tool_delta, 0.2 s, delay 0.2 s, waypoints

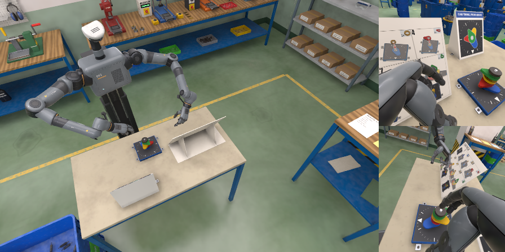R -495 1168 921, -9 95 30, 99 6 9, 80, tips 16 -2 123, 28 95 125, 6 95 124, -13 40 66. L -149 1243 1069, -67 74 -5, -20 -12 97, 43, tips 17 -6 123, 27 -87 125, 6 -43 75, -13 -40 67. Base. Camera 1415, -3 77 63, 100 4 0

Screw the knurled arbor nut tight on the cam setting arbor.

R505487495493506522501t500500500i500500500m500500500r500501500 L500500500499499501499t501501500i501499500m500500500r500500500 B500500500
